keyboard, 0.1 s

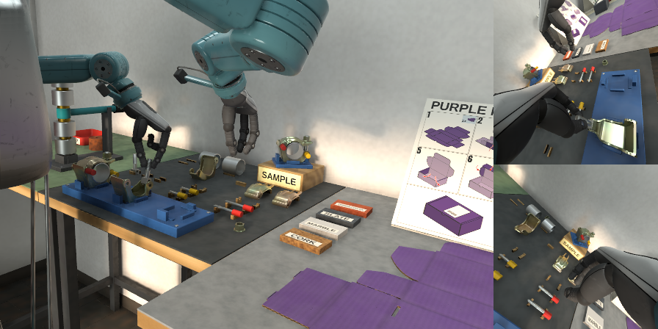R -8 190 860, -1 100 0, 58 0 82, 17, tips 15 31 124, 21 63 125, 4 63 125. L -205 242 900, -7 99 -15, -97 -10 -21, 0, tips 18 -36 124, 18 -56 126, 6 -45 63. Base. Camera 335, 1 25 97, 100 -6 0

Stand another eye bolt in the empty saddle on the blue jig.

L> f1
